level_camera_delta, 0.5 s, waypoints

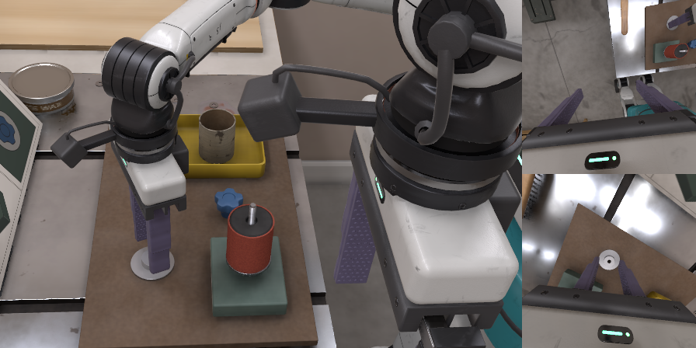R -94 637 548, 0 100 0, -43 0 90, 46. L 100 381 245, 0 100 0, -9 0 100, 128. Base. Camera 685, 5 68 73, 100 -7 0

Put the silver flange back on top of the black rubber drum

R500518501500500499460 L499500501 B499500500
